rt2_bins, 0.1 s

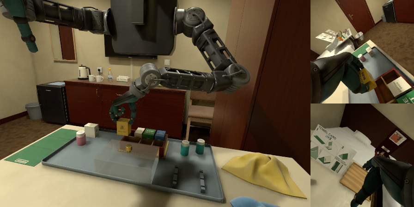R 629 -92 1212, 0 0 -100, 100 0 0, 96, tips 15 -12 123, 21 106 124, 4 106 125, -13 107 122. L 315 6 945, 1 -2 -100, 1 100 -2, 43, tips 15 -17 124, 23 -75 125, 6 -75 125, -10 -42 56. Camera 862 239 1204, -94 -18 -30, -20 98 4

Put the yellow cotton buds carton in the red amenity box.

0 128 128 128 128 128 128 0 128 128 128 128 128 128 128 128 128 128 128 128 125 145 127 128 128 128 179 128 128 128 128 128 128 128 128 128 128 127 127
